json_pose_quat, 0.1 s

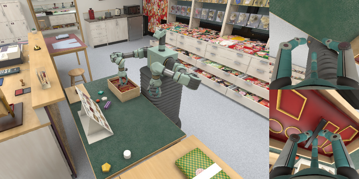R 410 -120 104, -1 1 -100, -4 100 1, 19, tips 0 -13 148, 16 12 149, -15 12 148. L 330 331 200, 0 1 -100, 89 -46 0, 50, tips 0 33 146, 28 -17 147, -29 -16 146. Base. Camera 998 1226 972, -39 -74 -55, -87 49 -4
{"right": {"position": [0.410, -0.120, 0.104], "rotation": [0.005, 0.019, -1.000, -0.006], "gripper": 0.019, "thumb": [0.000, -0.013, 0.148], "index": [0.016, 0.012, 0.149], "middle": [-0.015, 0.012, 0.148]}, "left": {"position": [0.330, 0.331, 0.200], "rotation": [0.003, -0.855, -0.519, -0.002], "gripper": 0.050, "thumb": [0.000, 0.033, 0.146], "index": [0.028, -0.017, 0.147], "middle": [-0.029, -0.016, 0.146]}, "base": [0.000, 0.000, 0.000]}

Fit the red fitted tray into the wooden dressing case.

{"right": {"position": [0.411, -0.120, 0.095], "gripper": 0.003, "thumb": [0.000, -0.001, 0.143], "index": [0.014, 0.004, 0.147], "middle": [-0.013, 0.004, 0.146]}, "left": {"thumb": [0.000, 0.034, 0.146], "middle": [-0.029, -0.017, 0.147]}}
